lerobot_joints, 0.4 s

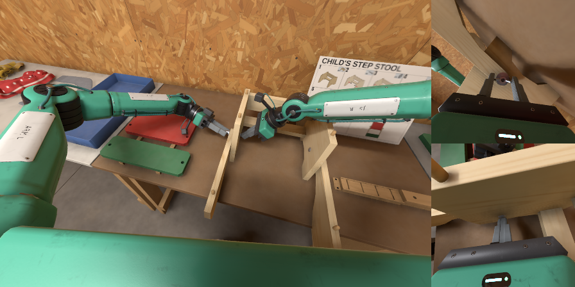R joints 108 43 -123 113 -72 30 159, 554 -86 79, 14 59 -79, 97 -23 0, 0. L joints 87 30 -112 81 -5 59 106, 574 -3 74, -40 -87 -29, 82 -20 -53, 39. Torso joints 602. Base. Camera 132 4 537, 63 4 -77, 6 -100 0
{"right_j1.pos": 107.8, "right_j2.pos": 42.9, "right_j3.pos": -122.9, "right_j4.pos": 113.3, "right_j5.pos": -72.2, "right_j6.pos": 29.7, "right_j7.pos": 159.3, "right_grip.pos": 0, "left_j1.pos": 86.8, "left_j2.pos": 29.6, "left_j3.pos": -111.8, "left_j4.pos": 80.8, "left_j5.pos": -5.4, "left_j6.pos": 59.1, "left_j7.pos": 106.0, "left_grip.pos": 35, "t1.pos": 601.5, "forward.pos": 0.0, "left.pos": 0.0, "turn_left.pos": 0.0}

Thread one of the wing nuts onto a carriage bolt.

{"right_j1.pos": 107.5, "right_j2.pos": 42.7, "right_j3.pos": -122.7, "right_j4.pos": 113.0, "right_j5.pos": -72.0, "right_j6.pos": 29.7, "right_j7.pos": 159.1, "right_grip.pos": 0, "left_j1.pos": 85.2, "left_j2.pos": 34.5, "left_j3.pos": -107.3, "left_j4.pos": 89.1, "left_j5.pos": -13.0, "left_j6.pos": 45.5, "left_j7.pos": 84.5, "left_grip.pos": 27, "t1.pos": 600.9, "forward.pos": 0.0, "left.pos": 0.1, "turn_left.pos": 0.0}
